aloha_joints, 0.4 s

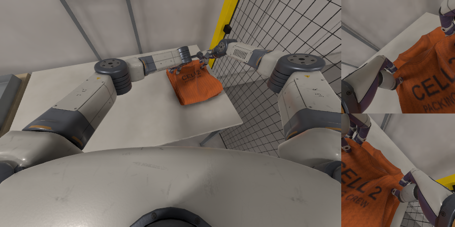R joints 79 28 -102 47 105 -33 -16, 754 -214 915, 3 1 -100, 87 49 3, 1, tips 26 41 123, 16 59 126, 4 54 125, -12 49 122, -27 51 109. L joints 74 -3 -93 50 40 -70 84, 698 -38 915, 2 1 -100, -95 -31 -2, 5, tips 16 -38 124, 16 -59 126, 4 -57 127, -13 -50 123, -28 -50 109. Torso joints 770. Base. Head 0 63. Camera 112 0 1461, 45 0 -89, 0 -100 0
[1.292, -0.052, -1.623, 0.881, 0.698, -1.228, 1.466, 0.05, 0.016, -0.038, 0.124, 0.016, -0.059, 0.126, 0.004, -0.057, 0.127, -0.013, -0.050, 0.123, -0.028, -0.050, 0.109, 1.383, 0.483, -1.777, 0.827, 1.825, -0.581, -0.275, 0.01, 0.026, 0.041, 0.123, 0.016, 0.059, 0.126, 0.004, 0.054, 0.125, -0.012, 0.049, 0.122, -0.027, 0.051, 0.109, 0.770, 0.000, 0.000, 0.000, 0.001, 1.101]

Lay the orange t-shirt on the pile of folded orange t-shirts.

[1.274, -0.063, -1.600, 0.851, 0.674, -1.219, 1.449, 0.00, 0.020, -0.071, 0.107, 0.020, -0.036, 0.117, 0.004, -0.045, 0.121, -0.013, -0.049, 0.122, -0.028, -0.050, 0.109, 1.371, 0.465, -1.768, 0.794, 1.833, -0.582, -0.294, 0.00, 0.020, 0.072, 0.107, 0.020, 0.036, 0.116, 0.005, 0.046, 0.121, -0.012, 0.049, 0.122, -0.027, 0.051, 0.109, 0.769, 0.000, 0.000, 0.000, 0.000, 1.098]
